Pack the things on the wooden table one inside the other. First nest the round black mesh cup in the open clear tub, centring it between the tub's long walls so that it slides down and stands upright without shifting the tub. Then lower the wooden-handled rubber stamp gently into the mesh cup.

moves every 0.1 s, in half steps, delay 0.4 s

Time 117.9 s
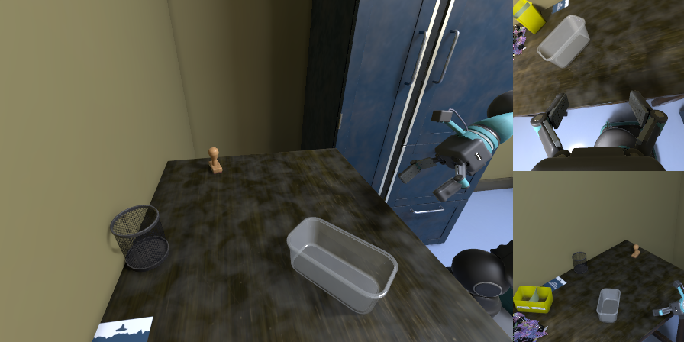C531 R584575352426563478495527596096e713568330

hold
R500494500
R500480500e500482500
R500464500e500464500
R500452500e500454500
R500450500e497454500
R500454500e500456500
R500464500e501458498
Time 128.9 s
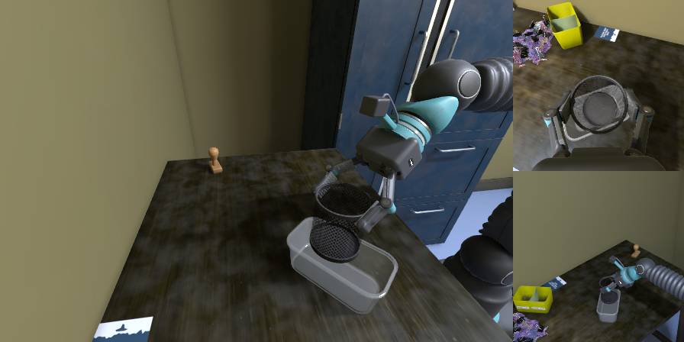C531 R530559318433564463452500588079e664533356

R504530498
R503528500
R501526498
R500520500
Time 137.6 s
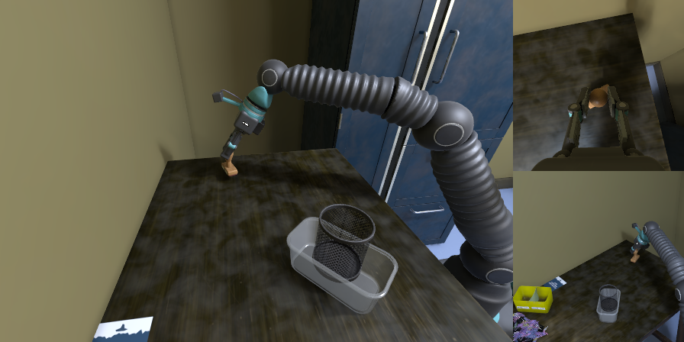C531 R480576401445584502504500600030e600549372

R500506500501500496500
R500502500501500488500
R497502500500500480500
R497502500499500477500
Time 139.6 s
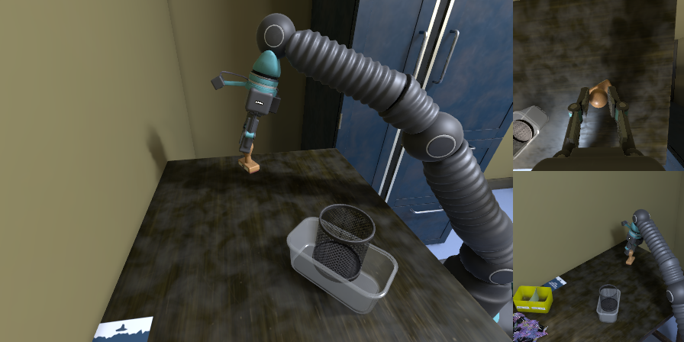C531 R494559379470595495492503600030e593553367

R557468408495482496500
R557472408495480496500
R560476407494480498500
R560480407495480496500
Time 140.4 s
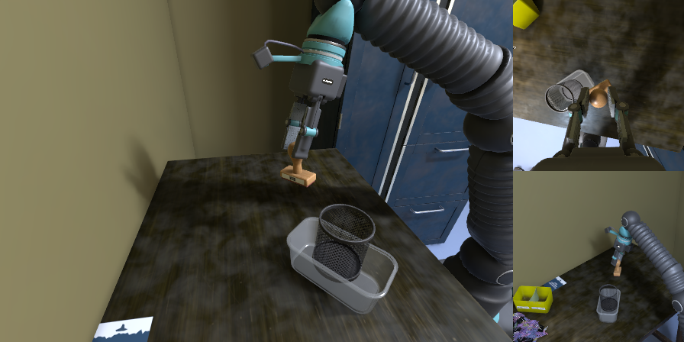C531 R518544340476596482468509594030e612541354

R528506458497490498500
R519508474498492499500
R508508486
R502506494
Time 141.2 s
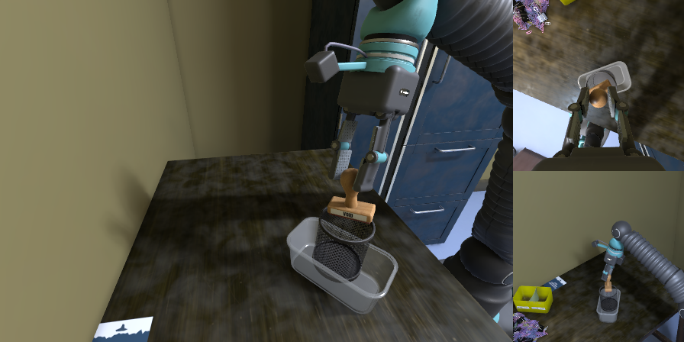C531 R532544318483595476451513586030e624537348

R497500498
R496502495
R495508496
R497512500
R496514502
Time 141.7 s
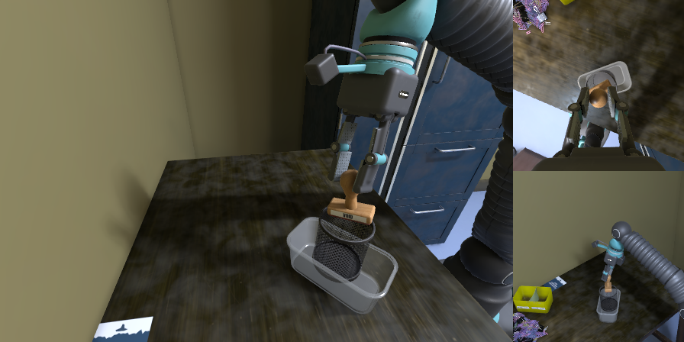C531 R532544318483595476451513586030e625537348

R496516502
R495518504
R498522503
R503528500503500507500
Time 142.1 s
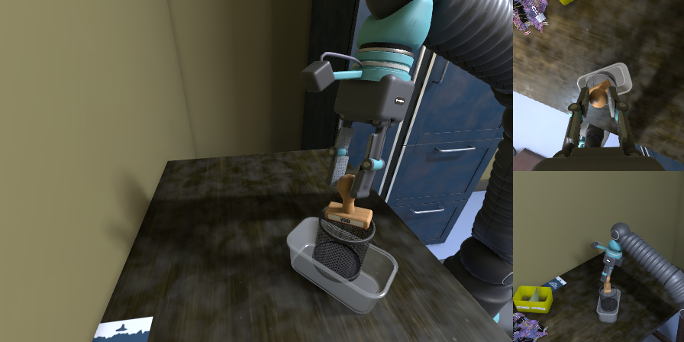C531 R531546317483595476451513586030e624537348

R510534497505500514500
R514540495508500520500
R514546495506500522500
R511548498503500517500
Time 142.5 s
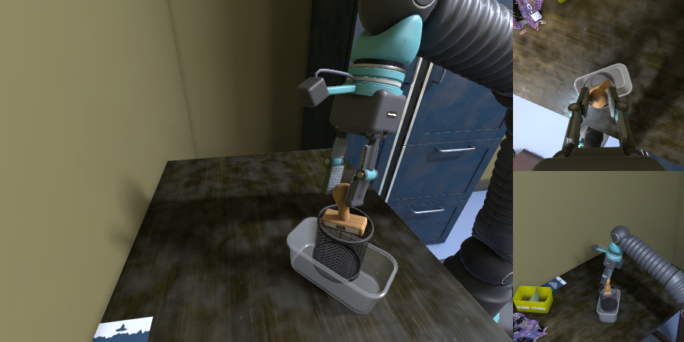C531 R530551318482595476451513586030e626536349

R506550502500500510500
R500546503
R500538500501500498500
R498526499502500497500
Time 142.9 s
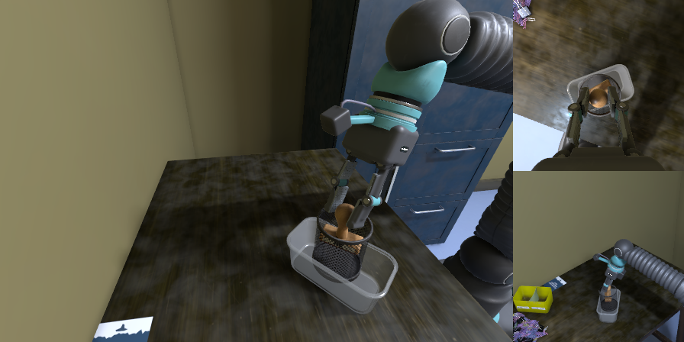C531 R533560317469593480450502586030e639533351

R498518499502500497500
hold
hold
hold
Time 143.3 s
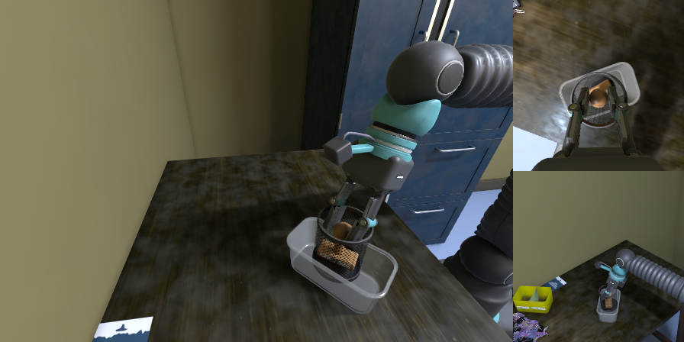C531 R533569317468593481450500586030e644533352

R500500500500500500503
hold
R500496500
R502488501499500502500
R502478501498500503500
R503468502496500505500
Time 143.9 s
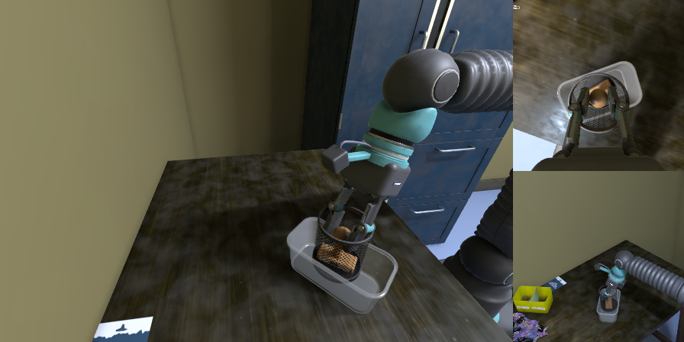C531 R533571317468593481450500586030e643533352

R503462502499500502500
R502456501501500496500
R508452506
R524448515498500503500
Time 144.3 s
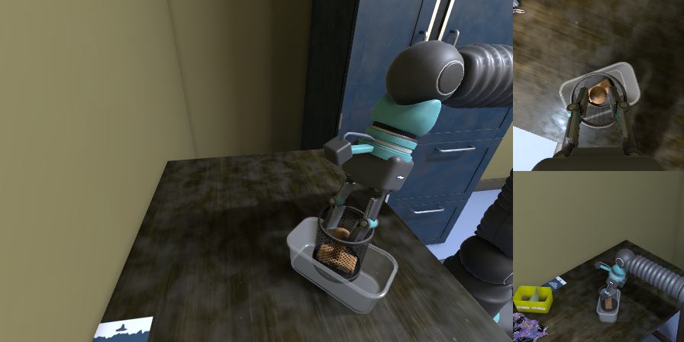C531 R533568317467592480450500586033e644533352

R536450521496500509540
R541460522495500511540
R536472521495500511540
R527482517497500508540
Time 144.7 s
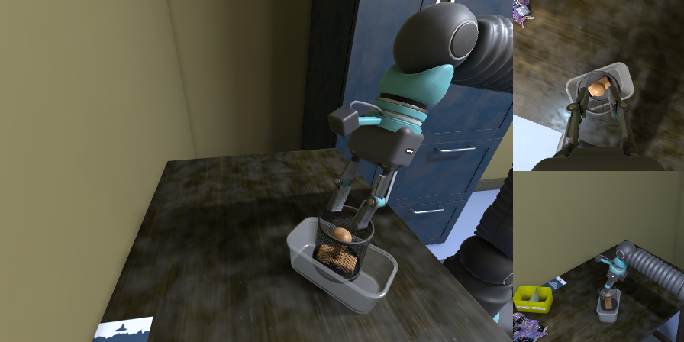C531 R535558318468593480450501586033e642533351

R516492509499500504540
R506498502499500502540
R502498501500500500528
R500500500500500500500
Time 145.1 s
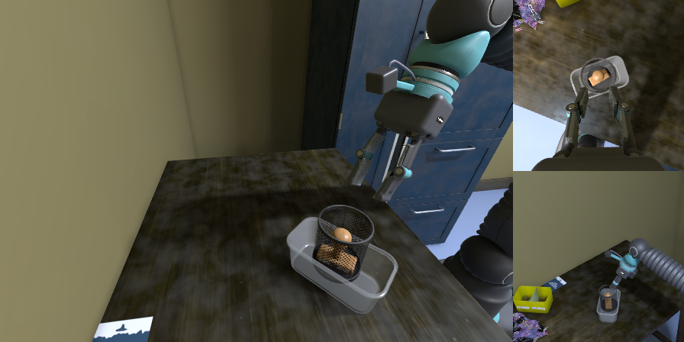C531 R543550322460589477450500586041e653532354

R500500500
hold
hold
hold
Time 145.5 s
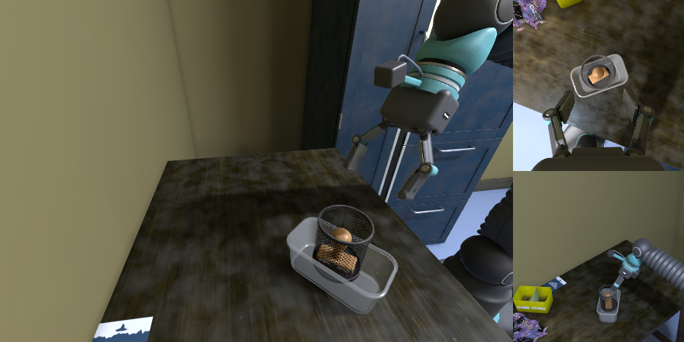C531 R544549323460588476450500586086e656532355

hold
hold
hold
hold
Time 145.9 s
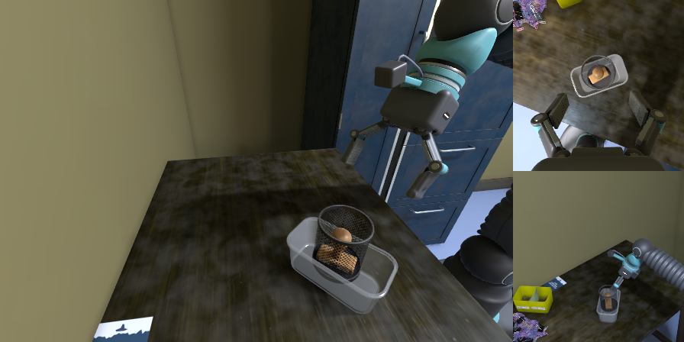C531 R544550323459588476450500586095e656532355

hold
hold
hold
hold
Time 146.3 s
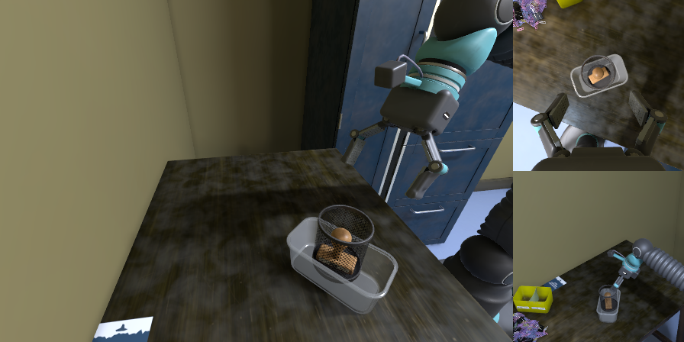C531 R544550323459588476450500586095e656532355

done
